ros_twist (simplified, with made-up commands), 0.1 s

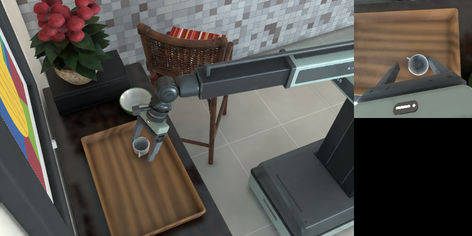R 936 -107 965, 41 9 -91, 24 -97 1, 90. Camera 1108 603 2020, -25 -58 -78, -92 39 0

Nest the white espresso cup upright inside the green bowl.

twist: {linear: {x: 0.010, y: -0.073, z: -0.002}, angular: {x: 0.00, y: 0.00, z: 0.00}}
gripper: {position: 0.050}
